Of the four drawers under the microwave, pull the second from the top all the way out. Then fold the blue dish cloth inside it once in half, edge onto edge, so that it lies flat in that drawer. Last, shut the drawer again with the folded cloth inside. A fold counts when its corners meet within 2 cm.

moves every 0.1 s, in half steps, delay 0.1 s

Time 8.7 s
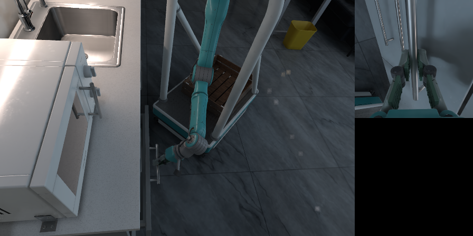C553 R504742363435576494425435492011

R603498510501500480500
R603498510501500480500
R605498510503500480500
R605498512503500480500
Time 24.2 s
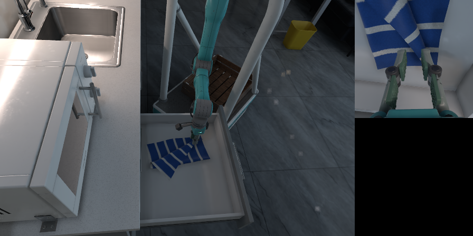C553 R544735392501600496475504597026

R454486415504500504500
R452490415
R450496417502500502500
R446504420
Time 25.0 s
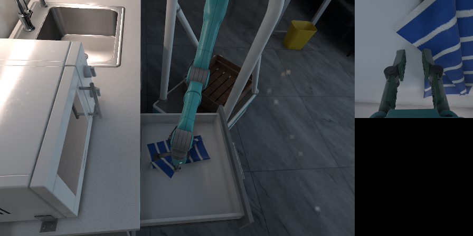C553 R520735355500600501475499597026

R475504466
R489502485
hold
hold
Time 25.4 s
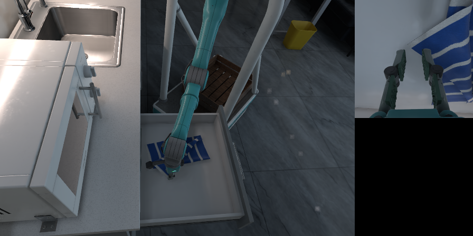C553 R516736348500600501475499597026

R500498502
R500500500
R502514500500502500500
R506528500500504500500
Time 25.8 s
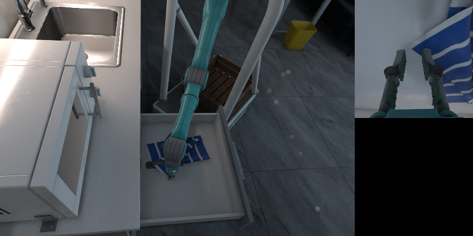C553 R516737348500600500475500597026

R506534500500506500500
R504534498498506500500
R502530500
R500522502
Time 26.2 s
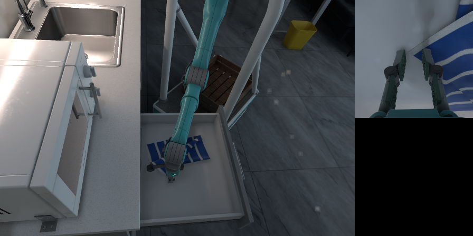C553 R517745348500600500479500598026

R500510502
R500504504500500500492
R498504506
R499504510500500500483
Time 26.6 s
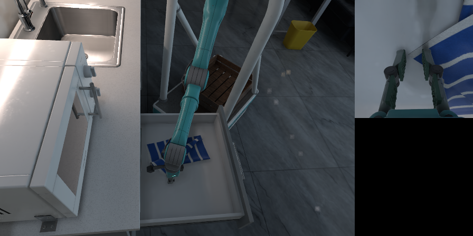C553 R517747348500600500479500598026

R499504512
R497502514500500500474
R499502514
R499502512
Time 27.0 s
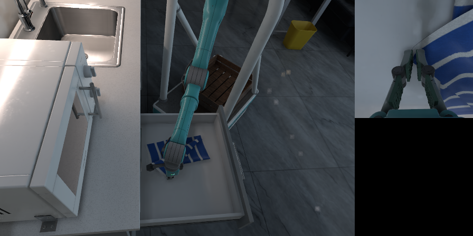C553 R516747350500600500479500598002

hold
hold
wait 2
R505486508
R509468511
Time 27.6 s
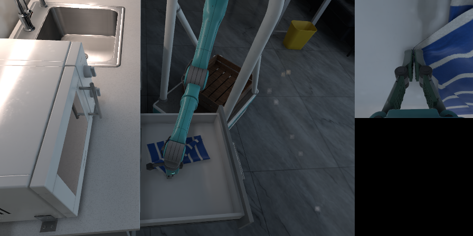C553 R516747351500600500479500598002

R513450515
R513444519
R506446524498490502500
R498454526498480504500
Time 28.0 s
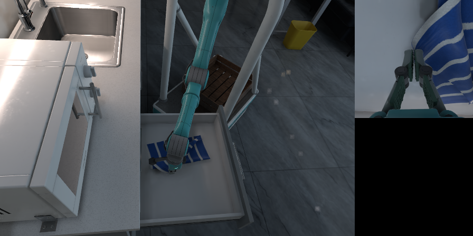C553 R518738354499600500479500598002

R492460531498472506500
R489462535498468506500
R485464537499466508500
R483468537499464508500
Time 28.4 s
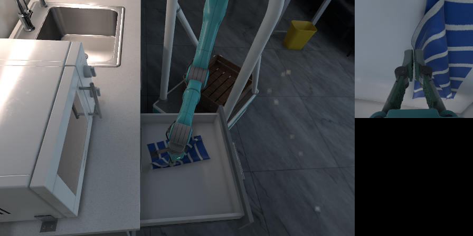C553 R517729360496600497460501592002

R481474536499466508500
R479480538499466508500
R479484538499466508500
R477488538499466508500
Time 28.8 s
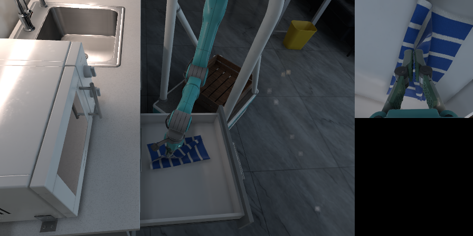C553 R513723368491599494437499578002

R477492536497466508500
R478496534497466508500
R478502532499466508500
R478506530499466508500
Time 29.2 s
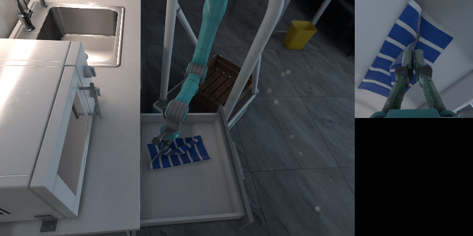C553 R508722376487598489419496559002

R478510528499468508500
R478514526498470506500
R470520528498476506500
R464530533498482504500
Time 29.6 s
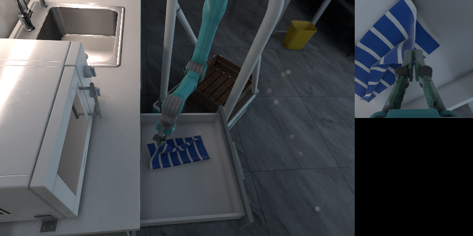C553 R503725382485598484407492537002

R464536527498486504500
R467538520498488504500
R475534512
R482532503
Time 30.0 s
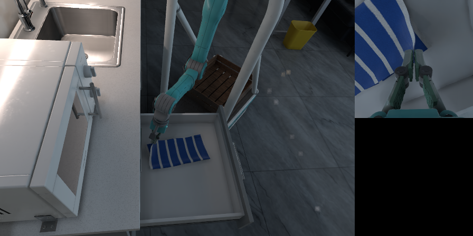C553 R495733387484597481404489526002

R488530499
R490526499500500500514
R494514498
hold
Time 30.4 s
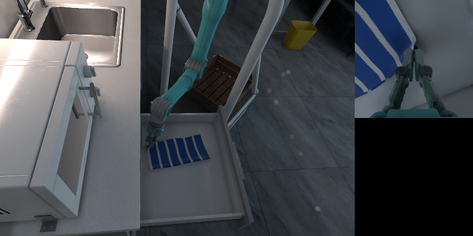C553 R491740387484597482404489525002

hold
hold
R502498502
R500498502
R496500504502500506500
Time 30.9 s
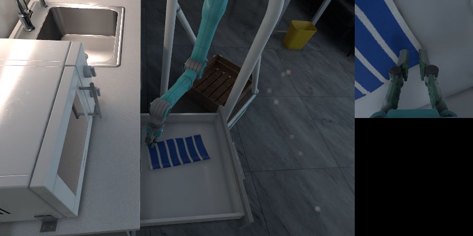C553 R491740387484597481404489525016

R490504507505502512500
R485512511509504519500
R481514513512504523500
R479512514509502519500
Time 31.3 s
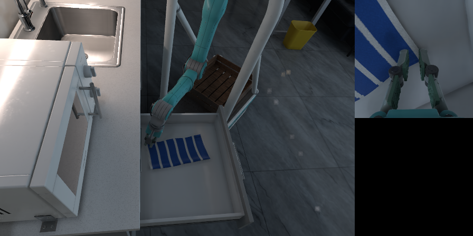C553 R489742388476596486406480526016

R479504514505502514500
R485484511502502506500
R495464508500504500503
R527458510498512496500
